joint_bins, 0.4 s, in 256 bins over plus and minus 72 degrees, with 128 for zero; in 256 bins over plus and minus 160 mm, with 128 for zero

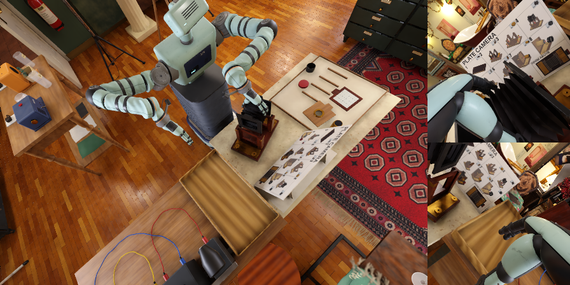R joints 63 119 -34 126 -96 64 -167, 459 -342 291, 0 0 -100, 98 17 0, 81, tips 13 -10 103, 18 89 104, 3 90 105. L joints 118 33 -74 86 109 -119 134, 584 -18 279, -1 -1 -100, -95 -31 1, 81, tips 18 15 102, 18 -94 102, 3 -91 105. Torso joints 145. Base. Camera 941 -363 1037, -43 12 -89, 63 75 -20

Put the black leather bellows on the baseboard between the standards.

128 128 128 128 128 128 128 255 128 128 128 128 128 128 128 128 128 123 131 131 133 122 134 124 250 128 128 128 128 128 128 128 128 128 128 128 128 128
